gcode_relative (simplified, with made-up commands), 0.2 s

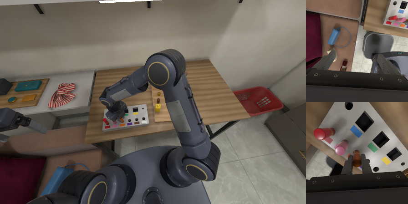R 386 101 73, 0 0 -100, 68 -73 0, 20. L 271 385 322, 0 0 -100, 0 -100 0, 110. Camera 41 -15 704, 55 -14 -83, -24 -97 0

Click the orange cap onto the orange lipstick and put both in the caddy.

T1 G91 G1 X0.0 Y0.0 Z0.0 A0.0 B0.0 C0.0 S33.9
